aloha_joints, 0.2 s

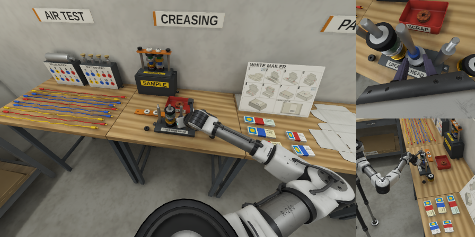R joints 67 83 -96 128 52 -53 -136, 757 58 929, 63 33 -70, 46 -89 -1, 37. Torso joints 660. Base. Head 8 45. Camera 251 11 1454, 70 10 -71, 14 -99 0
[1.169, 1.451, -1.669, 2.229, 0.909, -0.932, -2.372, 0.33, 0.660, 0.000, 0.000, 0.000, 0.138, 0.785]

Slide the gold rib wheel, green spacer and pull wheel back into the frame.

[1.253, 1.467, -1.664, 2.318, 0.919, -0.943, -2.363, 0.62, 0.660, 0.000, 0.000, 0.000, 0.139, 0.785]
